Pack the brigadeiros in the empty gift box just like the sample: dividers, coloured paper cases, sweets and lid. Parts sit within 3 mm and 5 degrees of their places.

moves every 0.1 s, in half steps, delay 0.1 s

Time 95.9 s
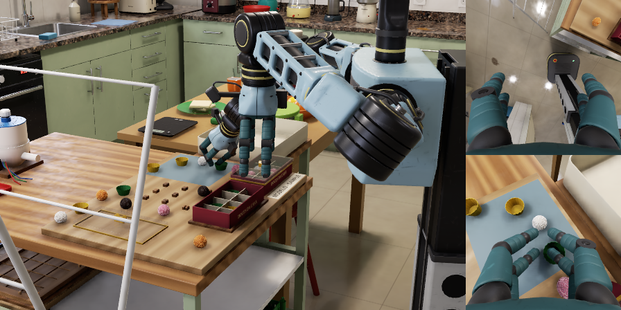C519 R487662709465577553583500555012t518485631i519514631m481514631r481486631e565585716 L512597529500600500511500599112t519566631i519434631m481434631r481566631e552569469

R503504500
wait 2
Rt500505500i500495500m500496500r500504500
hold
Rt500505500m500496500r500504500
Rt500506500i500495500m500496500r500504500
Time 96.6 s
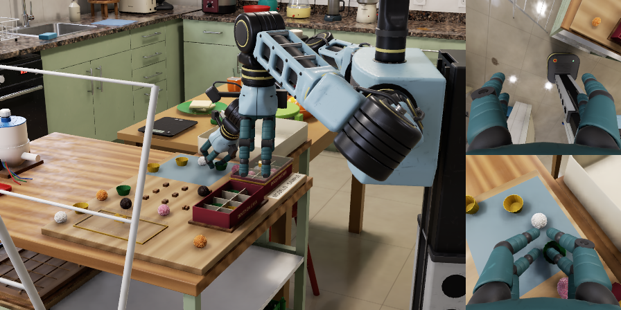C519 R487663709465578553583500555006t518489631i519511631m481512631r481488631e564585716 L513597529500600500511500599112t519566631i519434631m481434631r481566631e552569469

Rt500505500i500495500m500496500r500504500
Rt500505500m500496500r500504500
Ri500496500m500495500r500504500
Rt500503499i500496499m500497499r500503499
Rt500503498i500496498
hold
R503496500
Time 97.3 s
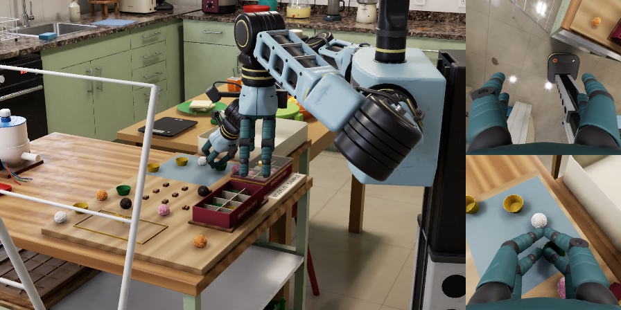C519 R487663709465578553583500555000t518494632i519507632m481508631r481492631e564585716 L513597529500600500511500599112t519566631i519434631m481434631r481566631e552569469

R503484500
R503464497500502500500
R508436475500516503500
R514414449498534506500
R527412408497560510500
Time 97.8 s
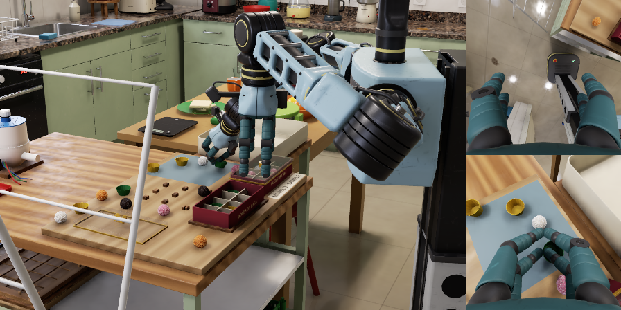C519 R487658708466577553584500554000t518494631i519507631m481508631r481492631e565584717 L513597529500600500511500599112t519566631i519434631m481434631r481566631e552569469

R536424374497584513500e387472451
R545442348500600516500e355478424
R548456335503610518500t500502499i500497499e344472400
R551464329506614518500e348460374
R552468328509614518500e365446359
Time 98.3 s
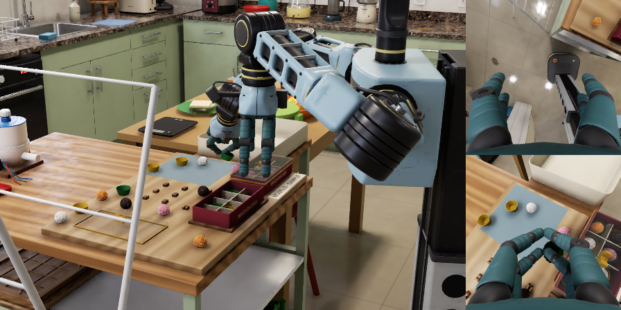C519 R494645685490577563599510504000t518494631i519507631m481508631r481492631e546580707 L512597529500600500511500599112t519566631i519434631m481434631r481566631e552569469

R552472328511616515500i500497498e385436345
R552480330514616514500e408438341
R550500339515612513500e430454349
R545522355515602510500e447488370
R534540393511576506500i500497499
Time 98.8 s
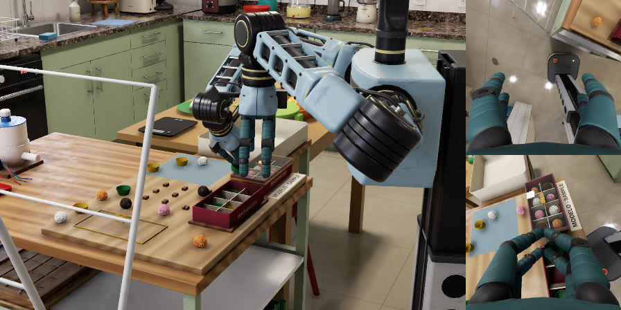C519 R505640652531573561573522436000t518494631i519507631m481508631r481492631e523569679 L513597528500600500511500599112t519566631i519434631m481434631r481566631e552569469

R521546434505548504500
R511538471
R506522489
hold
hold
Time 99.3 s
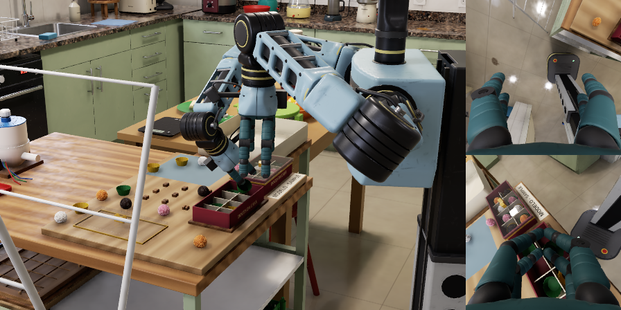C519 R509647638548571551547528416000t518494631i519508631m481508631r481492631e519572667 L512597529500600500511500599112t519566631i519434631m481434631r481566631e552569469

hold
hold
hold
Ri500496499
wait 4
R502500504
hold
hold
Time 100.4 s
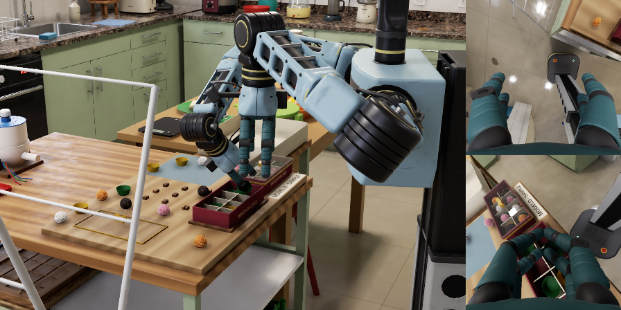C519 R509648638548572550546528416000t518494631i519507631m481508631r481492631e519572667 L512597528500600500511500599112t519566631i519434631m481434631r481566631e552569469

R503500503
Ri500497499
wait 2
R501506506
R501514508500502500500
R500530510
R502542507
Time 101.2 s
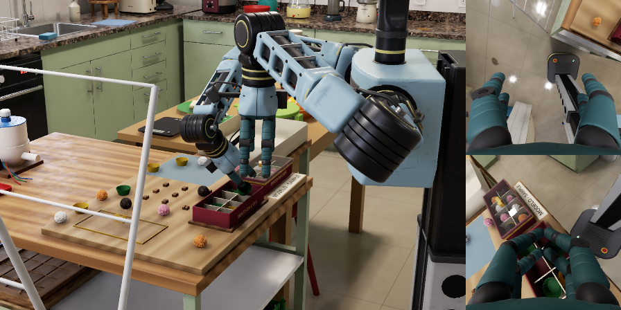C519 R509649638549572550546528416000t518494631i519507631m481508631r481492631e518573668 L513597528500600500511500599112t519566631i519434631m481434631r481566631e552569469

R502546504
R504542501
R505532497
R507522495
R507514495
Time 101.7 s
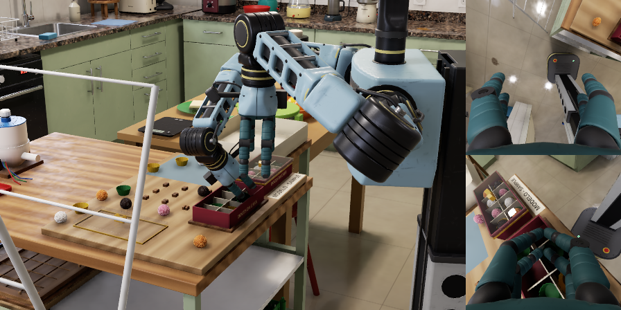C519 R509657639549571550546528415000t518494631i519507631m481508631r481492631e518577666 L512597528500600500511500599112t519566631i519434631m481434631r481566631e552569469

hold
hold
hold
hold
Rt500501499i500498499m500499499r500502499
Rt500498500i500500499m500501500r500500499
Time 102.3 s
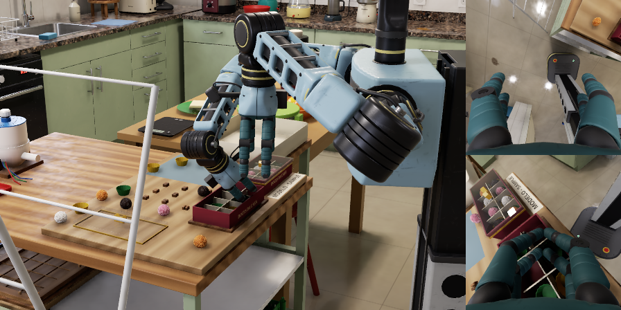C519 R509658638549572550546528415000t518494631i519507631m481507631r481492631e517578666 L512597528500600500511500599112t519566631i519434631m481434631r481566631e552569469

Rt500495500i500503500m500504500r500498500
Rm500504501r500498500
Ri500503500r500498500
hold
Rm500501500
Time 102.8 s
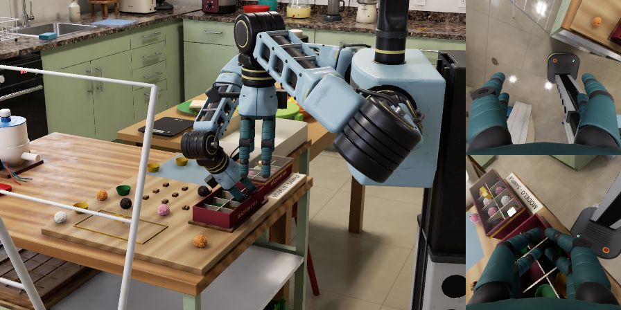C519 R509658638549572550546528415004t518489631i519510631m481510631r481489631e517578666 L513597528500600500511500599112t519566631i519434631m481434631r481566631e552569469

hold
R502490501
R502472501
R490452515500492500500
R470434540496480499500
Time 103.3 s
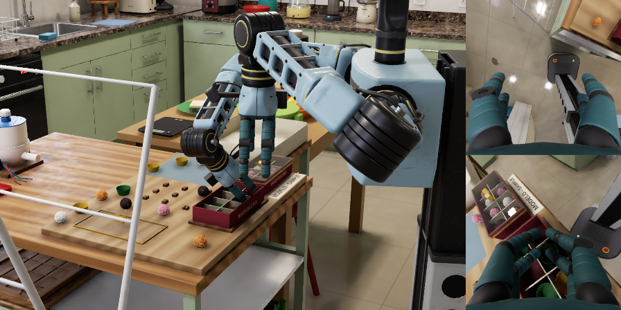C519 R509656638549572550546528416005t518489631i519511631m481511631r481489631e517578666 L512597528500600500511500599112t519566631i519434631m481434631r481566631e552569469

R442436574494462498500
R415454603491446495500
R395476626491434492500
R385492639489426491500
R381498643490422490500
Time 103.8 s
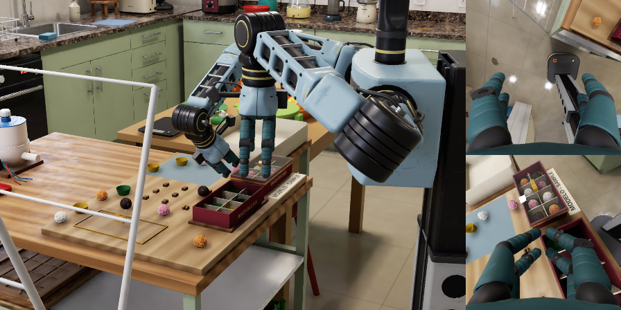C519 R495647654535574558569521431005t518489631i519511631m481511631r481489631e520571673 L513597528500600500511500599112t519566631i519434631m481434631r481566631e552569469

R382502646492422488500
R380504645492422488500e520512548
R379504646495420488500e522530555
R379504646495420488500e522546558
R380506648497420487500e520546548
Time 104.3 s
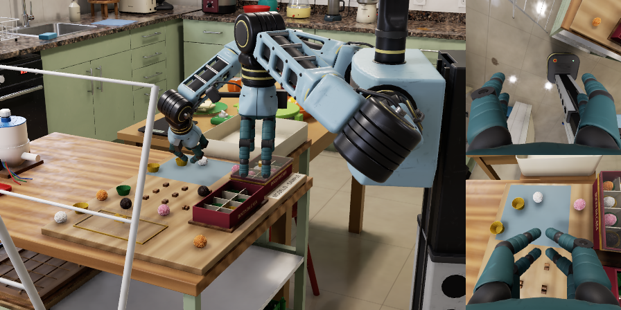C519 R470648682509576564596510474005t518489631i519511631m481511631r481489631e524572682 L513597528500600500511500599112t519566631i519434631m481434631r481566631e552569469

R383510647500422487500
R387516643502424488500
R404522623502434491500
R429530592502450494500
R457528558503468497500
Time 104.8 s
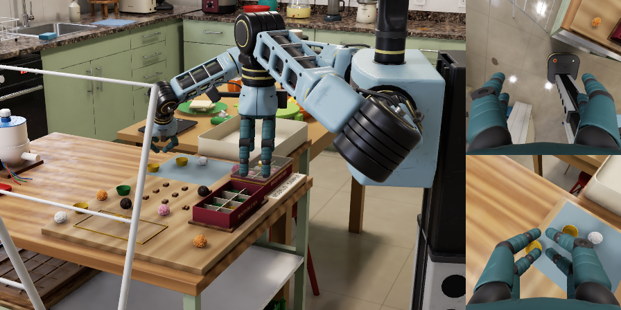C519 R447651709486578561598501522005t518489631i519511631m481511631r481489631e526580688 L512597529500600500511500599112t519566631i519434631m481434631r481566631e552569469

R477520531
hold
hold
hold
R503500500
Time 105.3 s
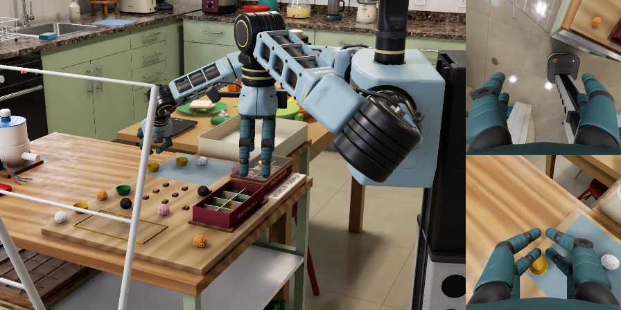C519 R443654714481578560595499532005t518489631i519511631m481511631r481489631e526584687 L513597529500600500511500599112t519566631i519434631m481434631r481566631e552569469

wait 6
R503498500
hold
hold
R508504491t500497500i500503500m500503500r500497500
R514512483
R523526472
R528538469
